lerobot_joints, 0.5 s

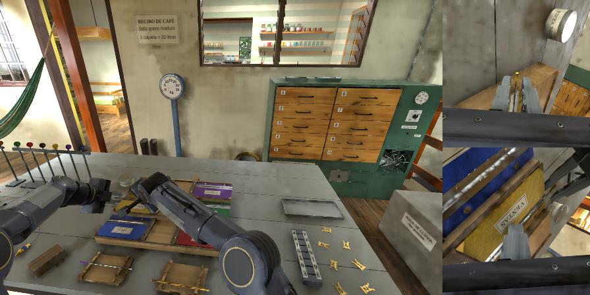R joints -39 73 19 31 -42 45 84, 640 304 57, 57 48 -67, 25 67 70, 0. L joints 20 31 -5 67 30 43 32, 666 412 46, 71 -25 -66, 66 -7 74, 16. Torso joints 281. Camera 65 4 529, 91 2 -41, 2 -100 0
{"right_j1.pos": -38.8, "right_j2.pos": 73.1, "right_j3.pos": 19.5, "right_j4.pos": 31.2, "right_j5.pos": -42.3, "right_j6.pos": 45.4, "right_j7.pos": 83.5, "right_grip.pos": 0, "left_j1.pos": 20.1, "left_j2.pos": 31.5, "left_j3.pos": -5.4, "left_j4.pos": 66.9, "left_j5.pos": 29.8, "left_j6.pos": 42.5, "left_j7.pos": 32.5, "left_grip.pos": 14, "t1.pos": 280.7}

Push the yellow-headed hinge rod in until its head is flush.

{"right_j1.pos": -38.8, "right_j2.pos": 73.2, "right_j3.pos": 19.4, "right_j4.pos": 31.1, "right_j5.pos": -42.3, "right_j6.pos": 45.5, "right_j7.pos": 83.5, "right_grip.pos": 0, "left_j1.pos": 19.9, "left_j2.pos": 31.7, "left_j3.pos": -6.3, "left_j4.pos": 66.1, "left_j5.pos": 29.0, "left_j6.pos": 41.9, "left_j7.pos": 33.2, "left_grip.pos": 14, "t1.pos": 280.6}
